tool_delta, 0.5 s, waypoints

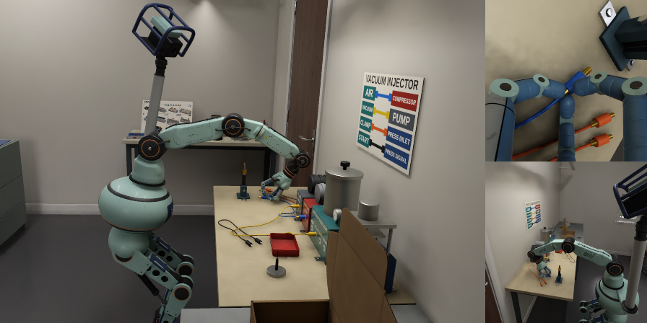R 141 632 1751, -59 81 7, -31 -31 90, 10, tips 0 -10 133, 15 8 132, -10 6 133. Base. Camera 1439, 1 25 97, 100 -4 0

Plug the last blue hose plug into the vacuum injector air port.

R505502490500501499490t500503498i495497497m505497496 B500500500
